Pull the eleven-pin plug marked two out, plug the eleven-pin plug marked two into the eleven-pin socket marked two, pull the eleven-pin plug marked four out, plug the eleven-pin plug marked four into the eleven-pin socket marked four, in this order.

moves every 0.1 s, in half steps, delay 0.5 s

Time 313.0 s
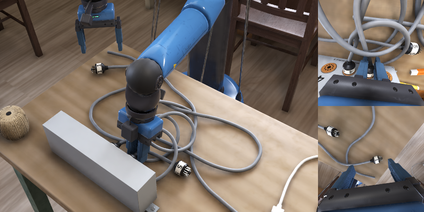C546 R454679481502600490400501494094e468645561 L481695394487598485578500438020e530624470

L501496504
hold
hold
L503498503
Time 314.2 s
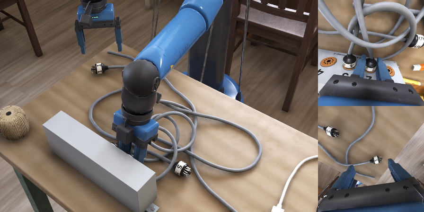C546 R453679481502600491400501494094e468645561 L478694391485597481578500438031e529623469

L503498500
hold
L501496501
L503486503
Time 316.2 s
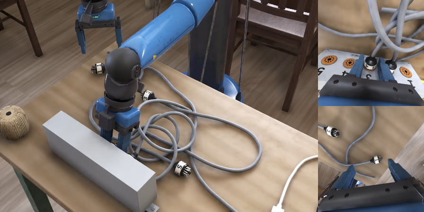C546 R454679481502600490400501494094e468645561 L467692399483596478578500438041e526625474

hold
hold
hold
hold
hold
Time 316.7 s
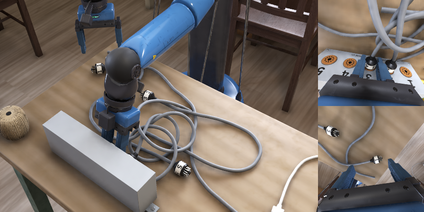C546 R454679481502600490400501494094e468645561 L467692399483596478578500438031e526625474

hold
L499500501
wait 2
L502500506501498499500
L505500512501496499500
L505500517503490497500
L504500523506488498500
L512500519506502498500
L518500514506512498500
L512500519504500496500
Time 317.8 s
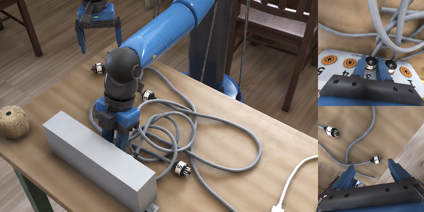C546 R454679481502600491400501494094e468645561 L467692399483596478579500438031e526626475

L504500523504486496500
L510500520506496498500
L518500514506512498500
L512500519504500496500
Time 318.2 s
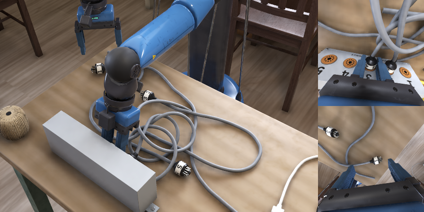C546 R453679480502600491400501494094e468645561 L467692399482596479578501437031e527626475

L506500524503484495500
L510500520504496496500
L518500514506512498500
L513500518506502498500
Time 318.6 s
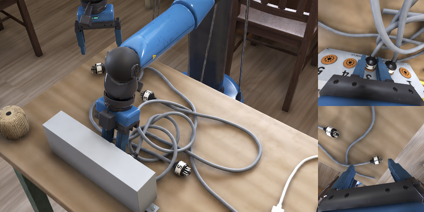C546 R453679480502600491400501494094e468645561 L467692399482596479578501437031e527626475

L506500524504486496500
L510500520504496496500
L518500514506512498500
L513500518506500498500
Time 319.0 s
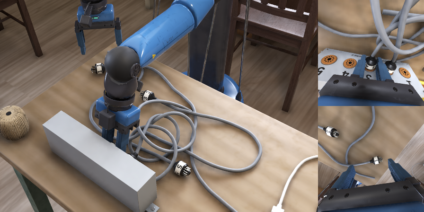C546 R453679480502600491400501494094e468645561 L467692399483596479578500437031e527626475

L506500524504484496500
L510500520504496496500
L518500514506512498500
L513500518506500498500
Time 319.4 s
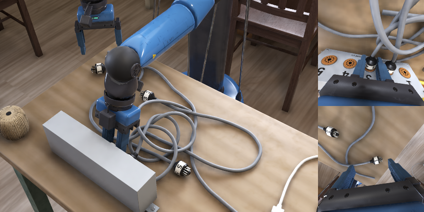C546 R453679480502600491400501494094e468645561 L468692399482596479577500437031e527627475

L506500524504484496500
L510500520504496496500
L518500514506512498500
L513500518506502498500
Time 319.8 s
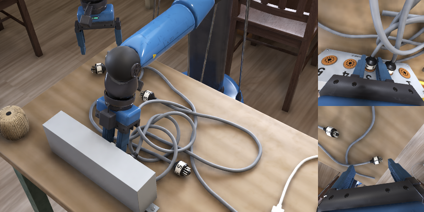C546 R453679480502600491400501494094e468645561 L468692400483596479578500437031e527627476

L504500523503486497500
L509500519503496497500
L516500509503512497500
L514500509503506497500
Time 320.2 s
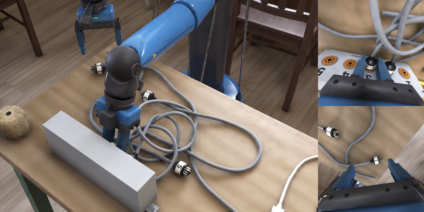C546 R453679480502600491400501494094e468645561 L468692400483596479578500437031e527627476

L505498512503492497500
hold
hold
L502500506
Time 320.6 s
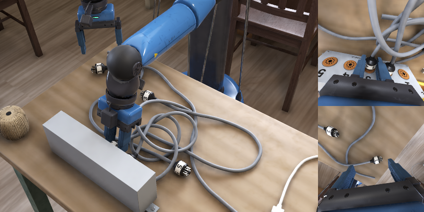C546 R454679481502600491400501494094e468645561 L469693401483596480577500437031e528627476

hold
hold
L509496519506498498500
L512494535510498496500
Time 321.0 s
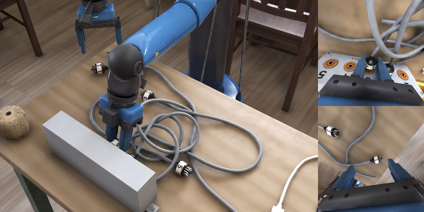C546 R454679481502600490400501494094e468645561 L469693402485597480579500439031e528628477

L494496548509498498500
L473496554
L459498547
L453498534
L461498510
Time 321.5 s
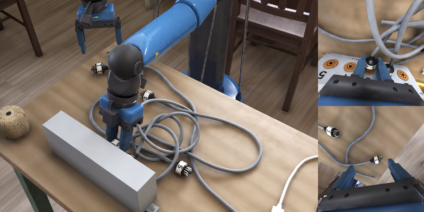C546 R454679481502600491400501494094e468645561 L470692404485597482579500439031e528629478

L475496493
L488496492
hold
hold
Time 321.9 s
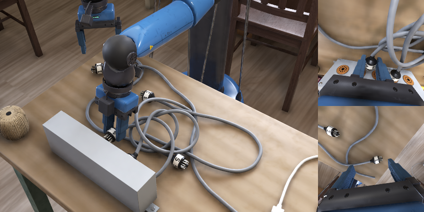C546 R454679481502600490400501494094e468645561 L464692413486598484579501438031e525629482

hold
hold
L490498501503498500500
L486498499
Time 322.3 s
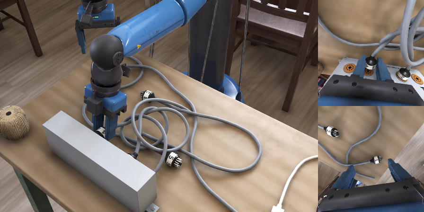C546 R454679481502600491400501494094e468645561 L460692412486598484579501438031e523627479

L489496499
L492498499
L493496498
L492496497
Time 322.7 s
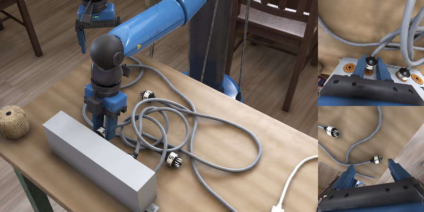C546 R454679481502600490400501494094e468645561 L460692412486598484579501438031e522626479

L492496497
L488496495
L486496493
L485496492
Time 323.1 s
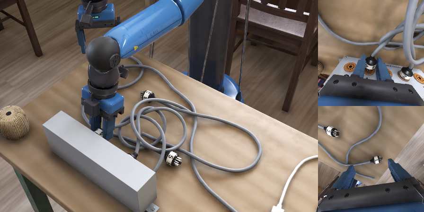C546 R454679481502600490400501494094e468645561 L458692411487598485579501438031e521624477

L482496486
L481496485
L484496491
L490496498
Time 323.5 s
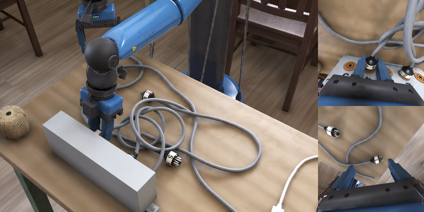C546 R454679481502600490400501494094e468645561 L458692410487598486579501438031e519622476

L493496501
hold
hold
hold
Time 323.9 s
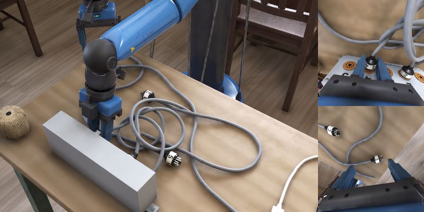C546 R454679481502600490400501494094e468645561 L458692409488598486579501439031e518621474

L490494501499498501510
L490494501499498501504
L493496504
L501498510499500501500
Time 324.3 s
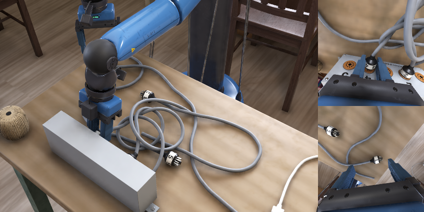C546 R454679481502600490400501494094e468645561 L457692409487598486579501439031e519622475

L512504516499502501500
L517506525500504500500
L518506524499502499482
L512504516
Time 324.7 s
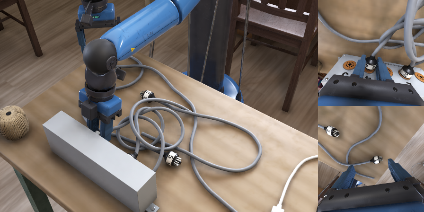C546 R454679481502600490400501494094e468645561 L457692409487598485579501439032e519622476

hold
hold
hold
L499504508
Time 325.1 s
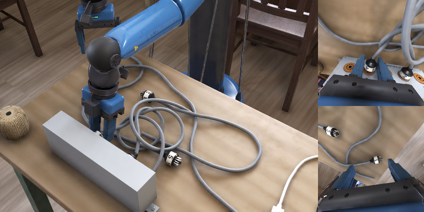C546 R454679481502600490400501494094e468645561 L460693412487598483578500437032e523627480

L494504500503498500500
L489502494500494500500
L484500488499492501500
L481500485497492503500
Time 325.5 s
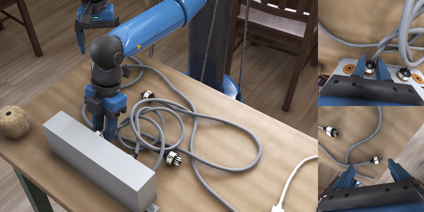C546 R453679481502600491400501494094e468645561 L460693412486597482578499438030e523628480

L480498483496494501500
L480498480
L479496479494498502500
L479494479493500504500
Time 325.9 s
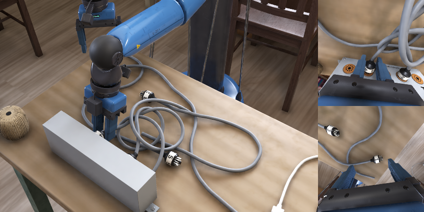C546 R454679481502600490400501494094e468645561 L460693412488598482580499439031e521625479

L479492479493500504500
hold
hold
L476490479486494496500
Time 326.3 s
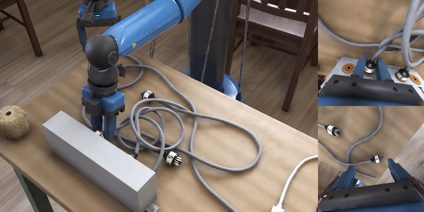C546 R455679482501599490400501494094e468645561 L460693412491598482582497443031e520624478

L476488479481490488500
L477486480486494493500
hold
L480488483493500504500
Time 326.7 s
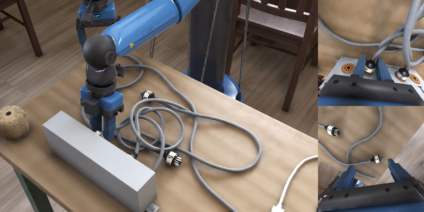C546 R454679481502600490400501494094e468645561 L459693411492598481582496443031e519624478

hold
hold
L478488482489500499500
L478488482486500493500
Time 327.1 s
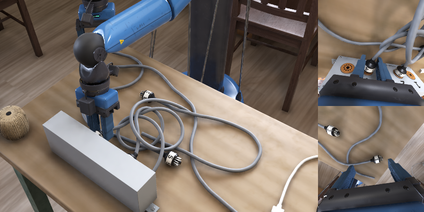C546 R454679481502600490400501494094e468645561 L459693411501597476584486448032e516622478

L478488482489500496500
hold
hold
L478490482490502501500
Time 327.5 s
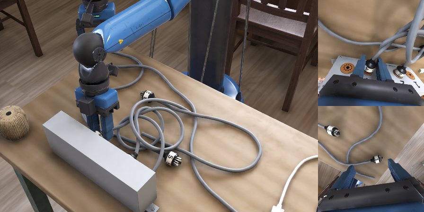C546 R454679481502600490400501494094e468645561 L459693411502597475584485448032e515621478

L477490480489502496500
hold
hold
hold
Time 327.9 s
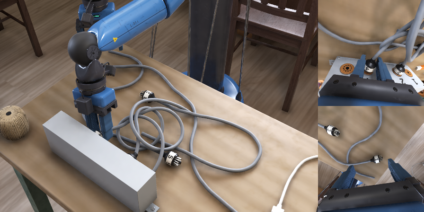C546 R454679481502600490400501494094e468645561 L459693410506596472584480450032e513620478

L478490482491502502500
L477492480489502499500
hold
hold
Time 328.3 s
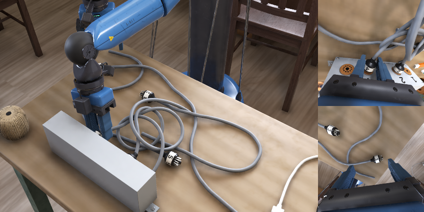C546 R454679481502600490400501494094e468645561 L459693410510595470583476450032e511618478

hold
L477490480
hold
hold
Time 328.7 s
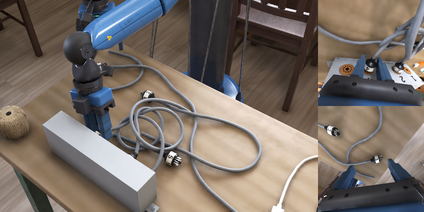C546 R454679481501600490400501494094e468645561 L459693410512594468582472450032e510617478

L478492485
L479494489
L478496490496502504500
L476494491
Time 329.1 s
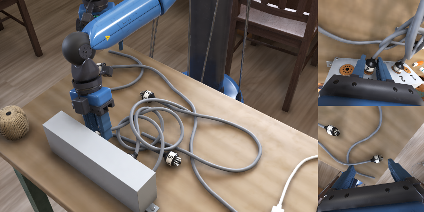C546 R454679481501600490400501494094e468645561 L459693410513594468582472450032e510616477

L474494488496502504500
L474494486
L474494486
hold
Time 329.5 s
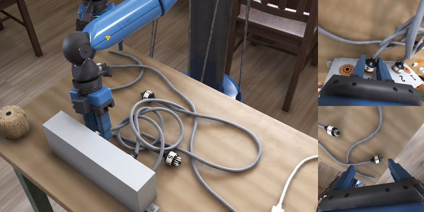C546 R454679481502600490400501494094e468645561 L458693410513594467582472451032e510617478

hold
L486498493497502505500
L497500497498502504510
L499500499500502503507
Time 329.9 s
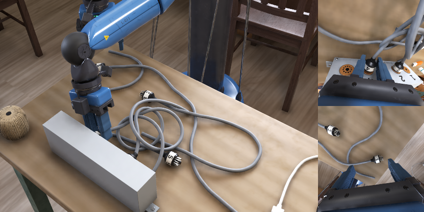C546 R455679481501600490400501494094e468645561 L458693410513594467582471451032e509615477

hold
hold
L501500501500502503500
L505500506505506509500
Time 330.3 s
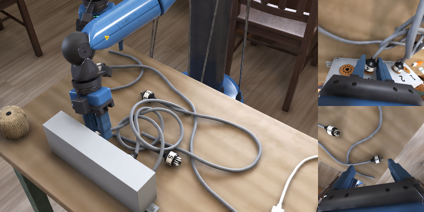C546 R454679481502600490400501494094e468645561 L458693410513594467583471451032e510618478

L508502509512508516500
L511502512514510519500
L511500512516512521500
L511500512516514521500
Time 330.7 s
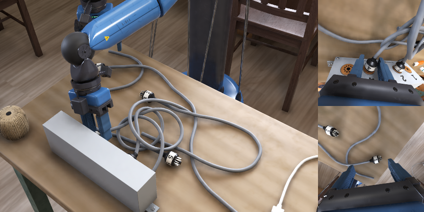C546 R453679481502600490400501494094e468645561 L458693410511594467582472450039e511619479

L508500512513512518500
L504500507508506509500
hold
hold
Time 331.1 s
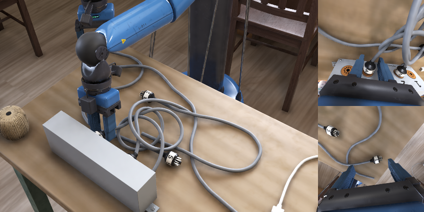C546 R454679481502600490400501494094e468645561 L460693412496597477581489442039e520626481

L500500500500500500479
hold
hold
hold
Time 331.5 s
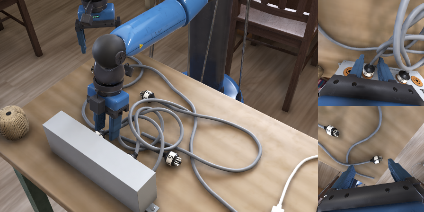C546 R454679481502600490400501494094e468645561 L461693414487598484578500437039e524628481

hold
L497498503
hold
hold
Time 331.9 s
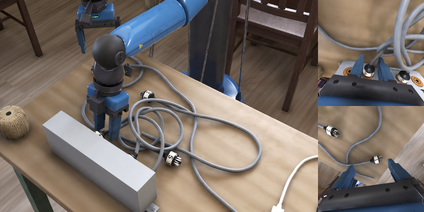C546 R454679481502600490400501494094e468645561 L461694414487598484578500437030e524628481

L487498501501492501500
L480496496500486503500
L475494490497488503500
L471492483496492504500
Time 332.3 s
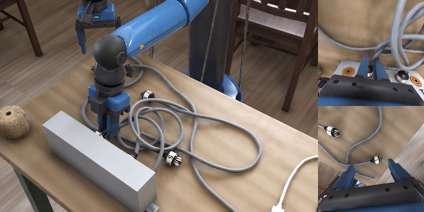C546 R454679481502600490400501494094e468645561 L462694413487598484578499437019e524628481

L469490477494496502500
L469490474493498504507
L470488473491498505500
L472486474491498505500
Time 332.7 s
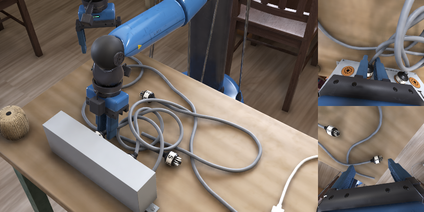C546 R454679481502600490400501494094e468645561 L461694413489598483582499443021e522627480

L473486473
L474486477493498504505
hold
hold
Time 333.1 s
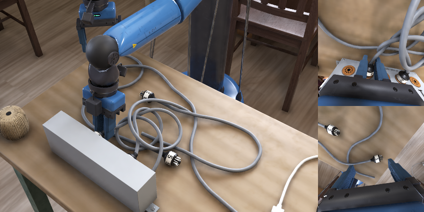C546 R454679482501599490400501494094e468645561 L460694413491598482582497443021e520625479

hold
hold
hold
hold
